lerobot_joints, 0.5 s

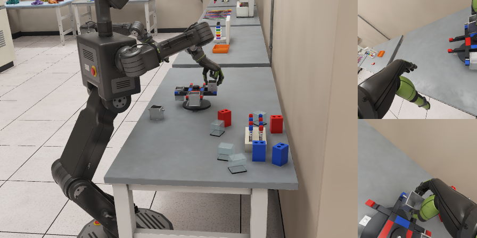R joints 104 7 -117 84 73 -83 119, 556 -42 977, 0 1 -100, 77 -64 0, 40, tips 15 17 124, 24 72 125, 6 72 125, -10 42 56, -22 42 51. L joints 98 76 -91 132 64 -74 60, 422 276 1047, 0 0 -100, -100 0 0, 96, tips 15 12 123, 21 -106 124, 4 -106 125, -13 -107 122, -28 -104 102. Torso joints 452. Base. Camera -639 -1641 1606, 48 79 -38, 84 -54 -5
{"right_j1.pos": 104.1, "right_j2.pos": 7.1, "right_j3.pos": -116.7, "right_j4.pos": 83.6, "right_j5.pos": 73.0, "right_j6.pos": -82.7, "right_j7.pos": 119.1, "right_grip.pos": 42, "right_thumb_x.pos": 14.9, "right_thumb_y.pos": 16.7, "right_thumb_z.pos": 124.3, "right_index_x.pos": 24.0, "right_index_y.pos": 72.2, "right_index_z.pos": 125.3, "right_middle_x.pos": 5.9, "right_middle_y.pos": 72.0, "right_middle_z.pos": 125.5, "right_ring_x.pos": -10.0, "right_ring_y.pos": 42.2, "right_ring_z.pos": 56.0, "right_little_x.pos": -21.7, "right_little_y.pos": 41.7, "right_little_z.pos": 50.7, "left_j1.pos": 98.3, "left_j2.pos": 75.8, "left_j3.pos": -91.4, "left_j4.pos": 132.1, "left_j5.pos": 64.4, "left_j6.pos": -73.5, "left_j7.pos": 60.3, "left_grip.pos": 100, "left_thumb_x.pos": 15.1, "left_thumb_y.pos": 12.0, "left_thumb_z.pos": 123.1, "left_index_x.pos": 21.1, "left_index_y.pos": -105.7, "left_index_z.pos": 124.2, "left_middle_x.pos": 4.0, "left_middle_y.pos": -106.2, "left_middle_z.pos": 125.3, "left_ring_x.pos": -12.5, "left_ring_y.pos": -106.9, "left_ring_z.pos": 121.5, "left_little_x.pos": -28.1, "left_little_y.pos": -104.4, "left_little_z.pos": 102.2, "t1.pos": 452.2, "forward.pos": 0.0, "left.pos": 0.0, "turn_left.pos": 0.0}

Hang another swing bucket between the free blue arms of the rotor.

{"right_j1.pos": 100.7, "right_j2.pos": 6.0, "right_j3.pos": -118.3, "right_j4.pos": 82.3, "right_j5.pos": 70.4, "right_j6.pos": -80.9, "right_j7.pos": 120.8, "right_grip.pos": 27, "right_thumb_x.pos": 16.3, "right_thumb_y.pos": 40.9, "right_thumb_z.pos": 119.4, "right_index_x.pos": 22.7, "right_index_y.pos": 59.8, "right_index_z.pos": 123.4, "right_middle_x.pos": 5.4, "right_middle_y.pos": 59.5, "right_middle_z.pos": 121.5, "right_ring_x.pos": -10.1, "right_ring_y.pos": 42.4, "right_ring_z.pos": 55.8, "right_little_x.pos": -21.3, "right_little_y.pos": 41.8, "right_little_z.pos": 50.6, "left_j1.pos": 98.3, "left_j2.pos": 75.8, "left_j3.pos": -91.4, "left_j4.pos": 132.1, "left_j5.pos": 64.4, "left_j6.pos": -73.5, "left_j7.pos": 60.3, "left_grip.pos": 100, "left_thumb_x.pos": 15.1, "left_thumb_y.pos": 12.0, "left_thumb_z.pos": 123.1, "left_index_x.pos": 21.1, "left_index_y.pos": -105.6, "left_index_z.pos": 124.2, "left_middle_x.pos": 4.0, "left_middle_y.pos": -106.2, "left_middle_z.pos": 125.3, "left_ring_x.pos": -12.5, "left_ring_y.pos": -106.9, "left_ring_z.pos": 121.5, "left_little_x.pos": -28.1, "left_little_y.pos": -104.4, "left_little_z.pos": 102.2, "t1.pos": 452.3, "forward.pos": 0.0, "left.pos": 0.0, "turn_left.pos": 0.0}
